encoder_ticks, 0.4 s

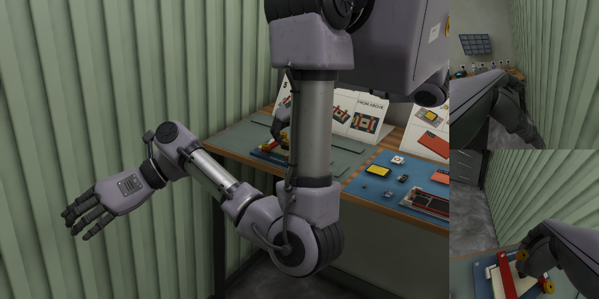R joints -12 30 102 53 -59 -43, 387 -355 940, 0 -1 -100, 74 67 -1, 19, tips 15 30 124, 22 64 125, 5 64 125, -12 43 55, -28 40 50. L joints -17 15 126 140 76 -78, 414 365 1063, 59 17 -79, -6 -96 -26, 96, tips 15 12 123, 26 -105 124, 5 -106 125, -16 -106 122, -40 -102 103. Torso joints 671. Base. Camera -290 846 1630, 54 -70 -47, -79 -61 -1
1909,2391,3210,2655,1371,1556,19,15,30,124,22,64,125,5,64,125,-12,43,55,-28,40,50,1851,2216,3476,3645,2917,1155,96,15,12,123,26,-105,124,5,-106,125,-16,-106,122,-40,-102,103,671,0,0,2048

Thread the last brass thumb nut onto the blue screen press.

1870,2365,3234,2638,1378,1529,4,16,42,121,22,58,124,5,58,123,-12,43,56,-27,40,51,1851,2214,3476,3644,2916,1155,96,15,12,123,26,-105,124,5,-106,125,-16,-106,122,-40,-102,103,671,0,0,2048
